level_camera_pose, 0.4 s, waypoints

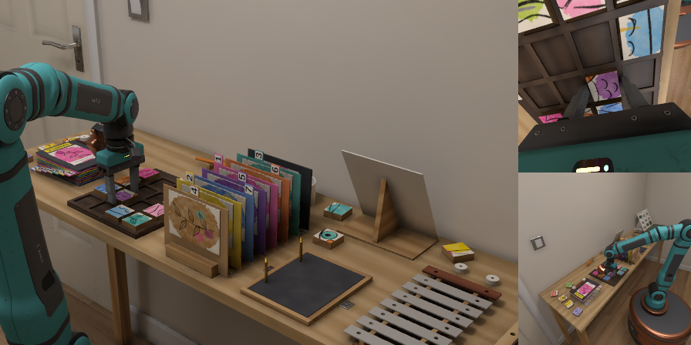R -333 787 1662, -1 100 0, -66 0 -75, 60. Camera 817, 0 40 92, 100 0 0
R417697665499600500434500425060

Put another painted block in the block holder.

R417692667499600500434499425060
